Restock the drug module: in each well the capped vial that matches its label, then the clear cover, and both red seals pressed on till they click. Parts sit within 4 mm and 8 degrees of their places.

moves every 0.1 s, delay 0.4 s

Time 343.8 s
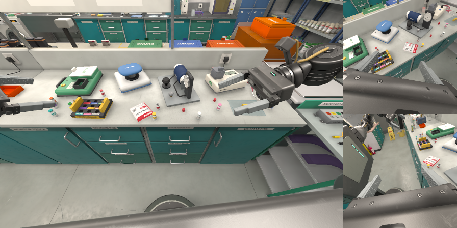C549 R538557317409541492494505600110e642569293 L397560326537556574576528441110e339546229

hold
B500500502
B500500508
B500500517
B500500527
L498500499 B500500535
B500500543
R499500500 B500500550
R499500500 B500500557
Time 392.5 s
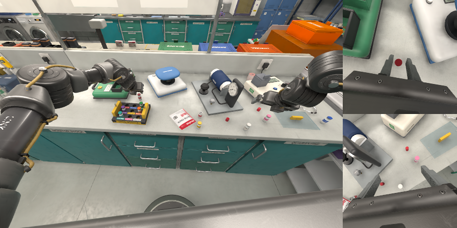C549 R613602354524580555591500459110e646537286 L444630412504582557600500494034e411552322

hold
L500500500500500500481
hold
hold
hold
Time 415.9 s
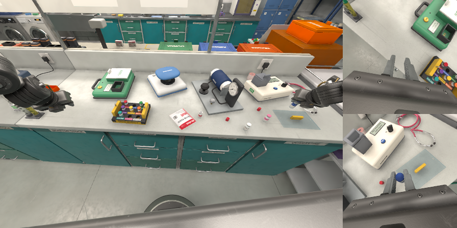C549 R661608369534573559587500450020e654548269 L374602354474580554590500543026e351532274

R433501507500485500500
R433500508500485501500
R434500508500485501500e485489529
R433500508500485501500
R434500507500485500500
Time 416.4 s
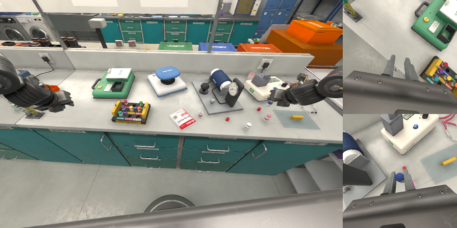C549 R630608373520573565596499472020e651544278 L374602354474580554590500543026e351532274

R434500506500485500500
R434499506500485500500
R433500506500485500500e473491534
R434499507500485500500e470492535
R434500506500485500500e469493533
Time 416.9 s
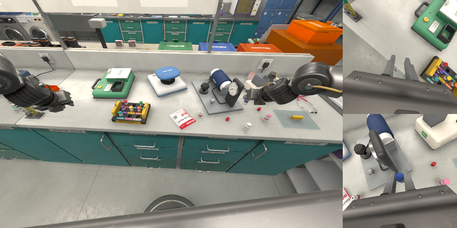C549 R598609377503573568600500495020e644540292 L374602354474580554590500543026e351532274

R434499506500484501500e467495532
R434500506500485501500
R434500506500485500500
R434500505500485500500
R434499506500485500500e461498526
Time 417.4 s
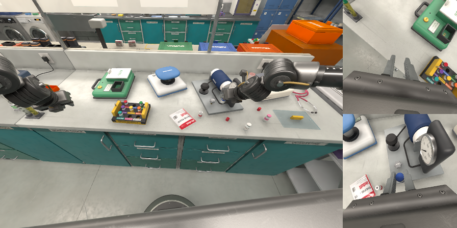C549 R567609379487573567598499519020e630537309 L374602354474580554590500543026e351532274

R435499505500485501500e458497525
R434499505500485500500e458500523
R435499505500486500500e458504521
R435500505500486500500e456504519
R435500505500486501500e454502517
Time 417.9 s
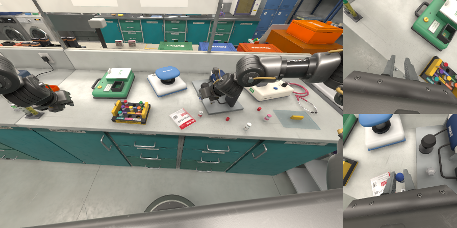C549 R536608382471573562590500543020e613535322 L374602354474580554590500543026e351532274

R435499505500486501500
R435498505501487501500
R436499504501487500500
R435500504500487500500
R435500505500487500500
